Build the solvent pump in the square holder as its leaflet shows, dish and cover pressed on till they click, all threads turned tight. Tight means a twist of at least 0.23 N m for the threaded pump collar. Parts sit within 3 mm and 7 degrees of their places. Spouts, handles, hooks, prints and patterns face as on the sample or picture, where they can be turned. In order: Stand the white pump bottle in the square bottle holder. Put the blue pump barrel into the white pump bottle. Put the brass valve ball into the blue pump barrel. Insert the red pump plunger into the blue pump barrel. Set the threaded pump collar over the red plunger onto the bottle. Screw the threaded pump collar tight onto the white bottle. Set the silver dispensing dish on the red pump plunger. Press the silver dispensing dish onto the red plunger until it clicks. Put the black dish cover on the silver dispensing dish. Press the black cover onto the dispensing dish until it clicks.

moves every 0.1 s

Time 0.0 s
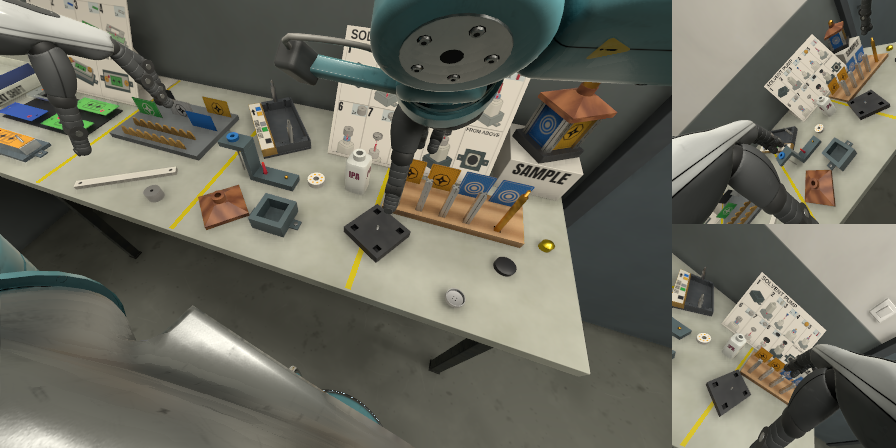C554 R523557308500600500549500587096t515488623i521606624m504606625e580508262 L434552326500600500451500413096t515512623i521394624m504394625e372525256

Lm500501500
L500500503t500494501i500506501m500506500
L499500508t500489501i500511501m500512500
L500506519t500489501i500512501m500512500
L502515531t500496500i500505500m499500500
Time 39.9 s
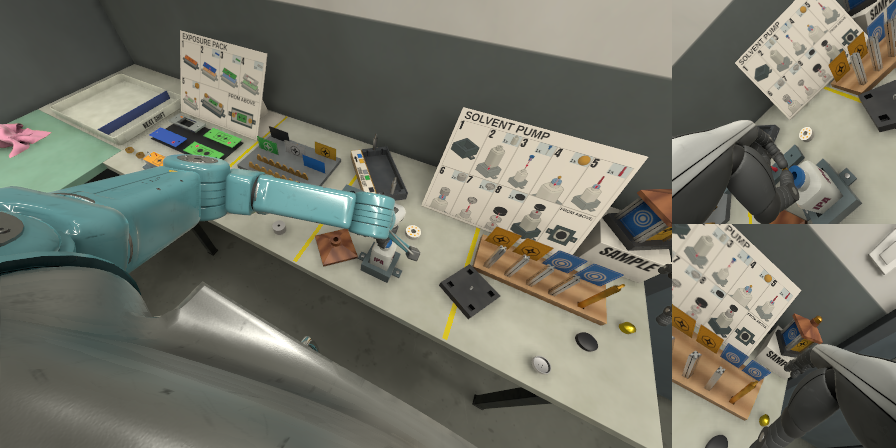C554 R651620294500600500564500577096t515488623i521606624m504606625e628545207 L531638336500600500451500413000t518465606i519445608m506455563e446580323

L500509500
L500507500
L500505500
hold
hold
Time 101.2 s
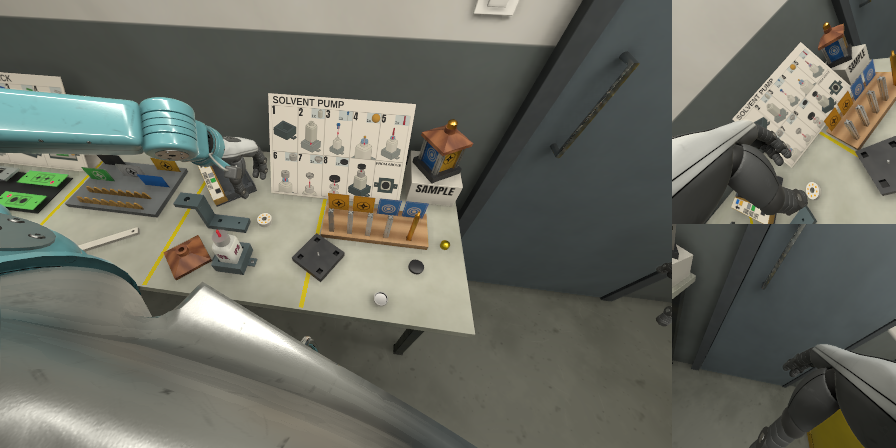C554 R651620294500600500564500577096t515488623i524605624m506606625e626545209 L455607353499600500467500406047t515484625i524422626m506422625e381536300

B500490488
hold
hold
hold
hold
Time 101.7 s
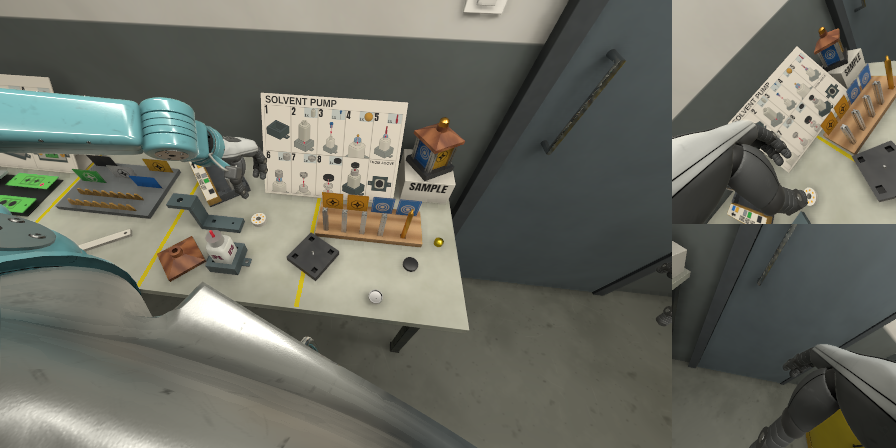C554 R651620294500600500564500577096t515488623i524605624m506606625e629545207 L455607353500600500467500406047t515484625i524422626m506422625e384535300

hold
hold
hold
L504496497t500501500m500499500
L511492493
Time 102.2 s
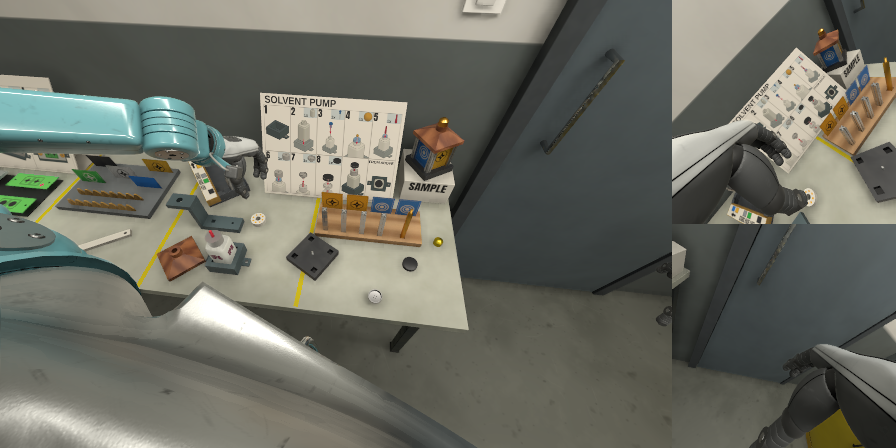C554 R651620294500600500564500577096t515488623i524605624m506606625e628545207 L457606352500600500467500406048t515484625i524422626m506422625e384536300

L525496486
L537504480
L544512475500499500500
L547516474
L547520473501499500500
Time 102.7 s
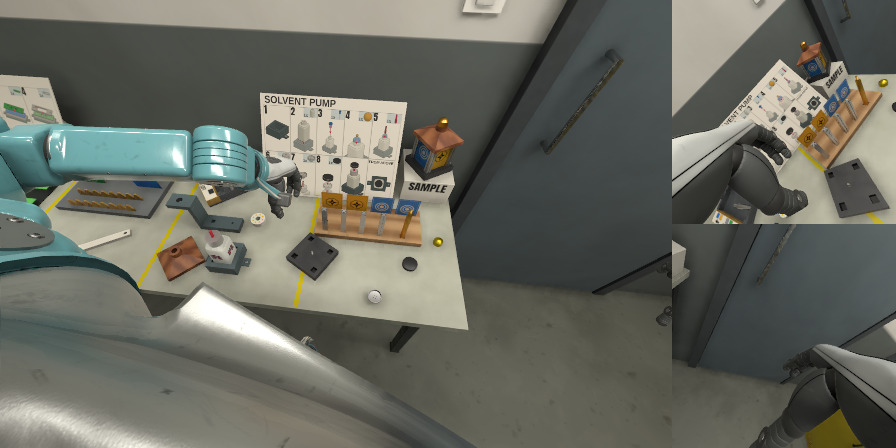C554 R651620294500600500564500577096t515488623i524605624m506606625e628545207 L477611340500600500468500405049t515485625i524422626m506421625e394554310

L546523473
L545525474e546550512
L544526475500499500500e547545507
L544528475501499499500e547541501
L543530475
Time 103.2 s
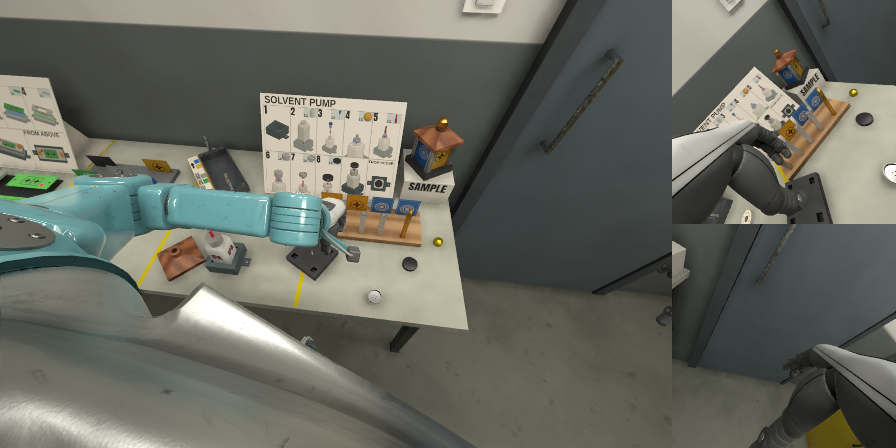C554 R651620294500600500564500577096t515488623i524605624m506606625e628545207 L501625326500600501470501405049t515485625i524422626m506421625e418581315

L541532476
L539534477500499500500
L537538478
L535540479e535522484
L529542483501500499500e528517485
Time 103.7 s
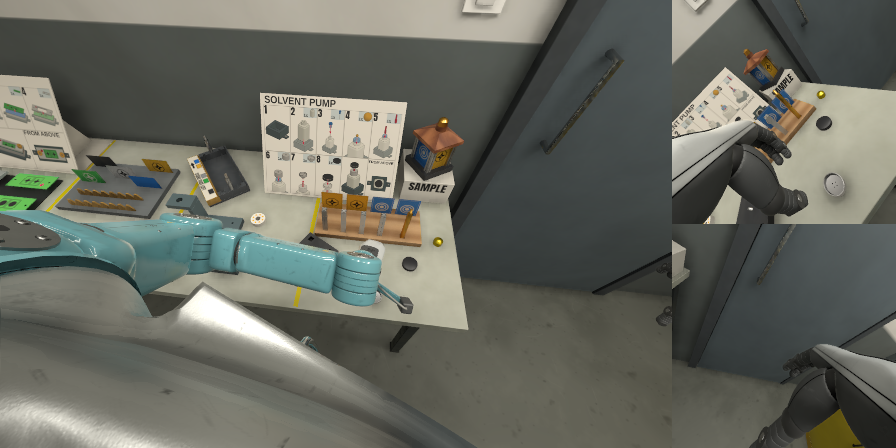C554 R651620294500600500564500577096t515488623i524605624m506606625e628544207 L521645315500600502471502404049t515485625i524422626m506421625e440596308

L522541488e521514485
L512533493e512509488
L505522496
L501510499
hold
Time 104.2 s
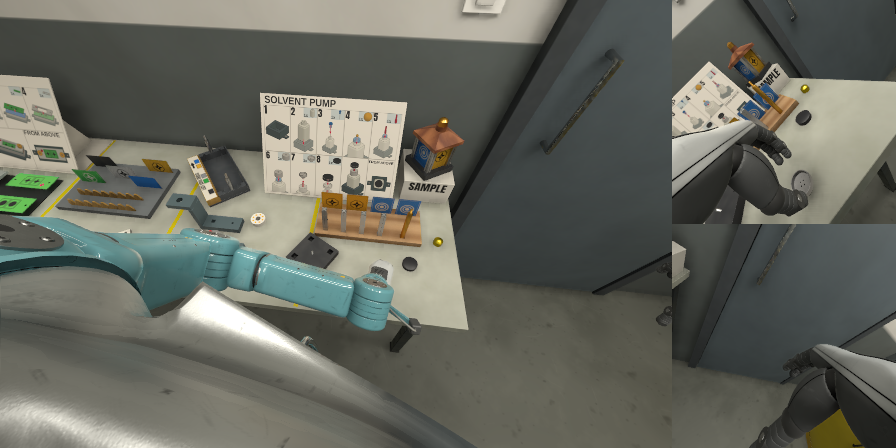C554 R651620294500600500564500577096t515488623i524605624m506606625e628544207 L526657312501600502471503404049t515485625i524422626m506421625e447601302

hold
L500500500
L500501500
L499504499500499500500
L498508498
L499513498
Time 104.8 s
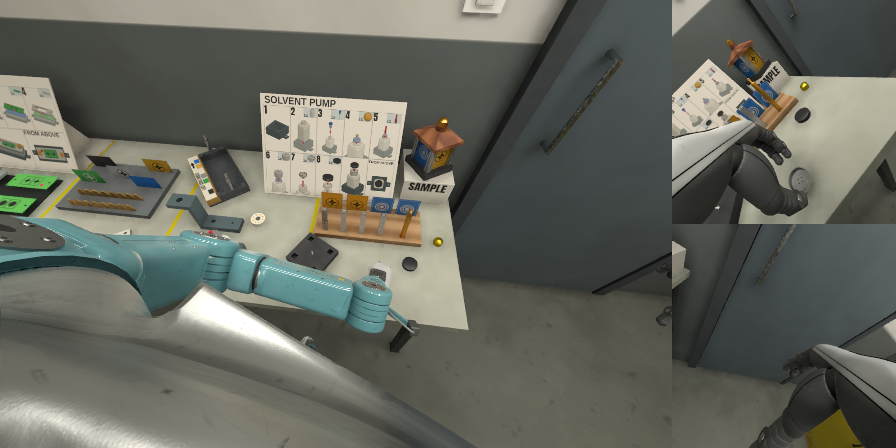C554 R651620294500600500564500577096t515488623i524605624m506606625e628545207 L525660312501600502472503404049t515485625i524422626m506421625e447601302

L500516498t500496500i500504500m500503500
L500514499t500491500i500509500m500508500
L500509500t500488500i500512500m500512500
L500504500t500495500i500506500m500510500
Lt500495500i500505500m500505500
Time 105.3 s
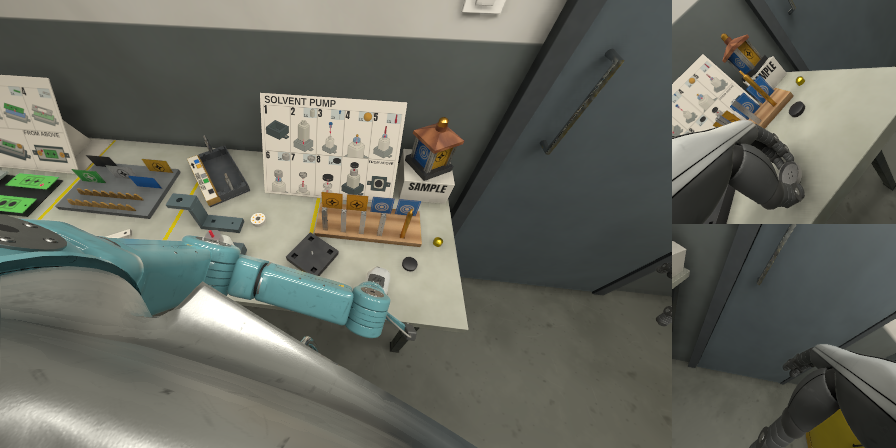C554 R651620294500600500564500577096t515488623i524605624m506606625e628545207 L525665311501600503472503404031t515477625i524432626m506431626e447603300

Lt500497499i499503499m500500499
Lt500491498i499505499m500501499
Lt501486496i499506498m500504498
Lt501486496i499507498m500505498
Lt501488497
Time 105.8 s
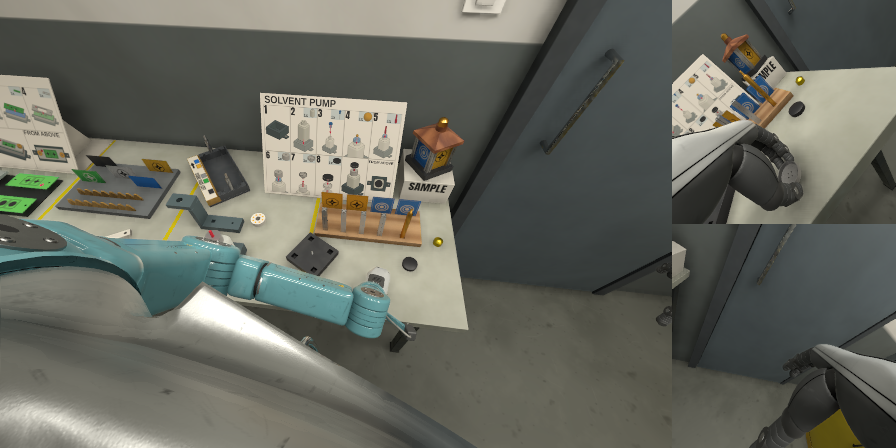C554 R651620294500600500564500577096t515488623i524605624m506606625e628545207 L525665311501600502472503404028t515474624i524432625m506431625e447603300

Lt501489498m500506499
hold
hold
L500494500
L499486501t502487497
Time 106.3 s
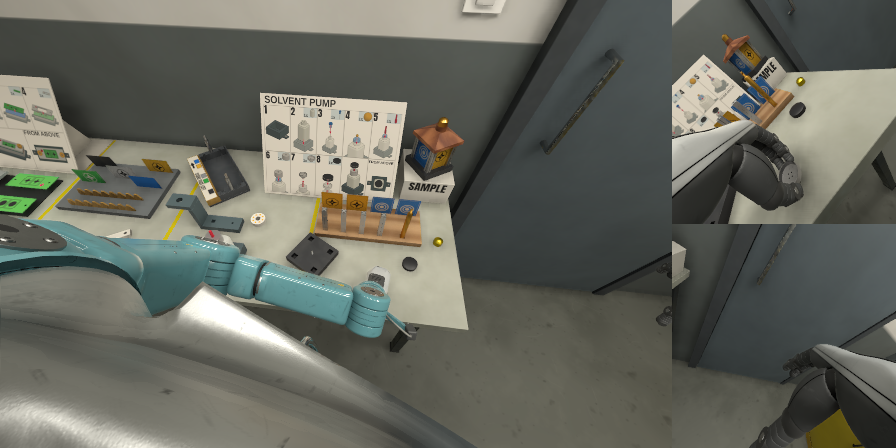C554 R651620294500600500564500577096t515488623i524605624m506606625e628544207 L525663311501600502472503404028t515475624i524433625m506432625e447602300

L493474507500502500500e490491513
L485465512500503500500i499507499m500506498e481485520
L475462519500505500500t501486497
L468464524500506501500
L462468526500507501500
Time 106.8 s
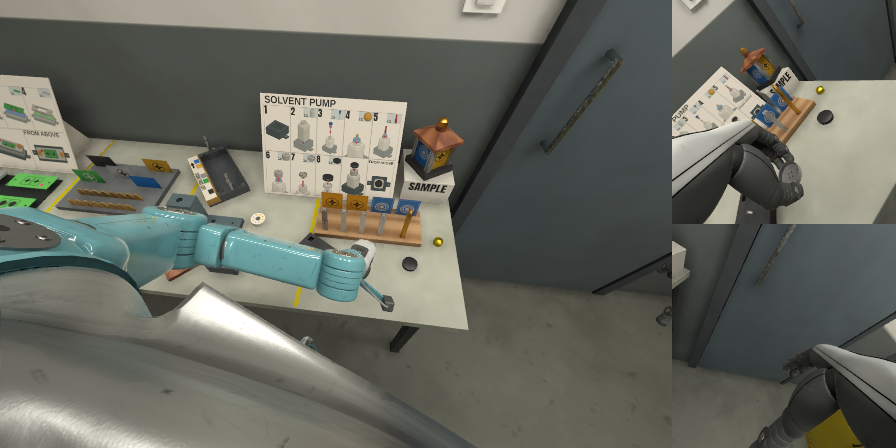C554 R651620294500600500564500577096t515488623i524605624m506606625e628544207 L514645320501600503464503407028t515475624i524433626m506432625e434594309

L459471527500507500500
L457474526500508500500e448459512
L455477525500509500500
L453478524500509500500
L451479522499509500500
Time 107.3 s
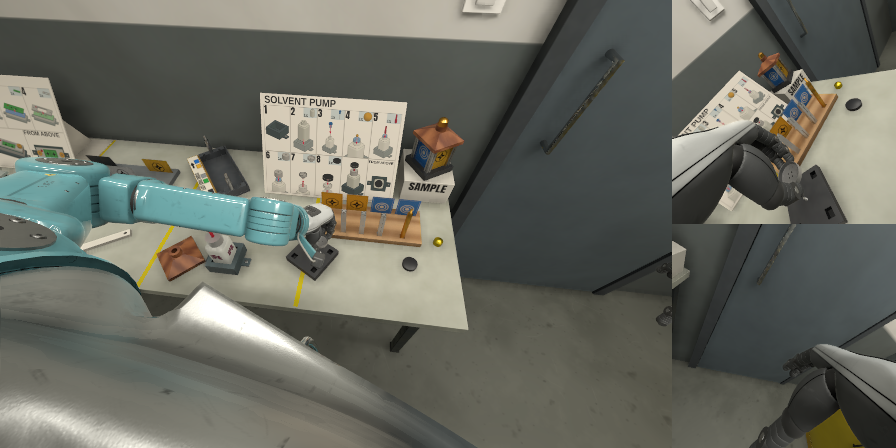C554 R651620294500600500564500577096t515488623i524605624m506606625e628545207 L490632334501600503449503414028t515475625i524433626m506432625e407572313

L450481520500509500500
L449483518500509500500
L448484515500509500500
L446485513500509500500
L445486510500509500500
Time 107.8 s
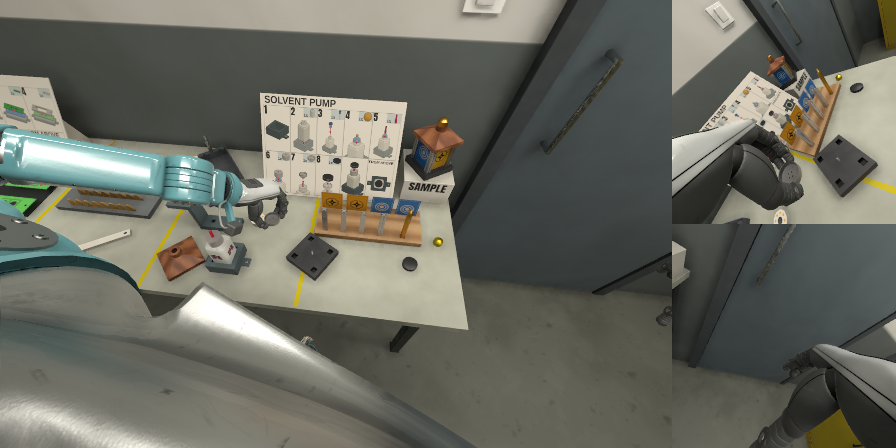C554 R651620294500600500564500577096t515488623i524605624m506606625e628545207 L462623342502600502435503424028t515475625i524433626m506432625e386543303

L445488506499508500500
L445490502499507500500
L445492498500506500500
L448496494500506500500
L454501490500505500500
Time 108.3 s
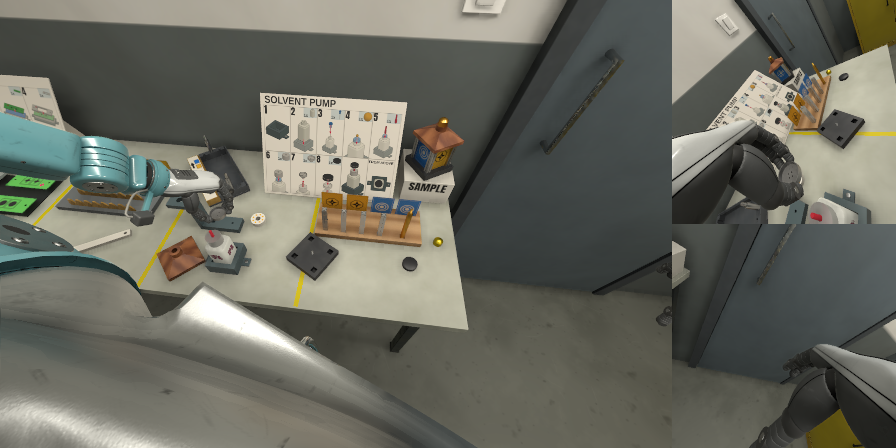C554 R651620294500600500564500577096t515488623i524605624m506606625e628545207 L433619342502600502426502432028t515475625i524433626m506432625e383518292

L468507491500503500500
L483510494500502500500
L494508497
hold
hold
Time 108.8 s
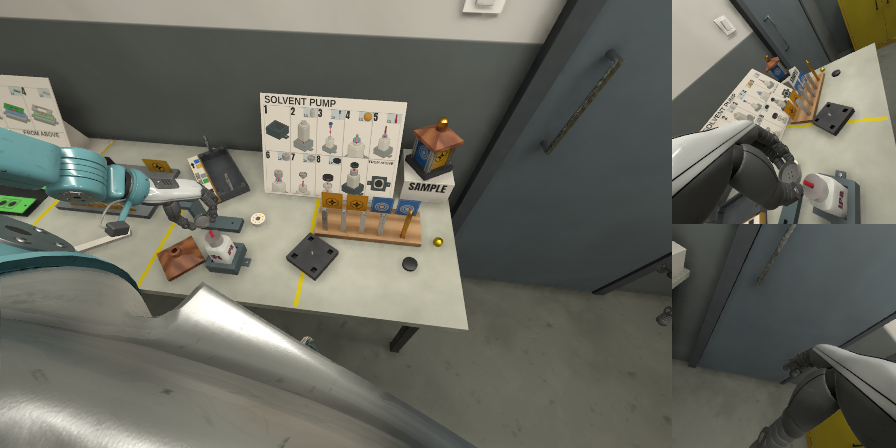C554 R651620293500600500564500577096t515488623i524605624m506606625e628545207 L426622339502600502425503434028t515475625i524433626m506432625e383516291

hold
L500506500499499500500
L501513501498499499500
L501514502
L501512501
